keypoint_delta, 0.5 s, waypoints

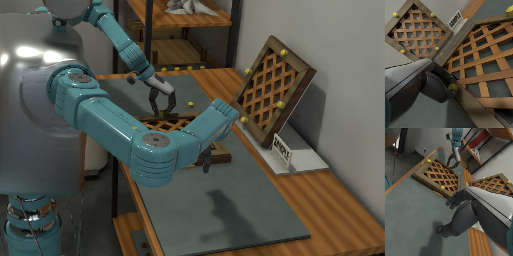R 98 830 1330, 0 100 0, -5 0 100, 60, tips 15 9 124, 24 84 125, 6 84 125. L -37 907 1754, 1 100 0, -100 1 -5, 13, tips 14 -31 124, 23 -59 125, 5 -59 124. Base. Camera 965, 4 48 88, 100 -8 0

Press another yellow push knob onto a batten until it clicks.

R501500501500500494499500503t500500500i500500500m500500500 L500497501511499500486499499t502485496i499507498m500506499 B500500500
